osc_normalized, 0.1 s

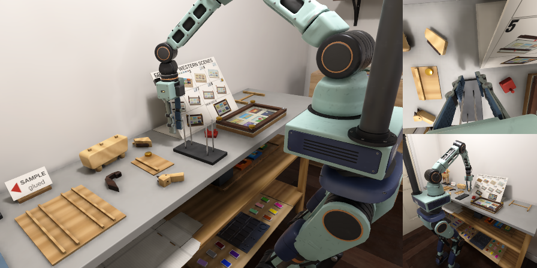R 570 110 79, -1 -1 -100, 19 -98 1, 34. Base. Camera -167 747 477, 63 -66 -41, -74 -66 -6

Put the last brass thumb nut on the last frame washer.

[0.004, 0.169, -0.027, 0.014, 0.000, 0.073, 0.51, 0.000, 0.000, 0.000]
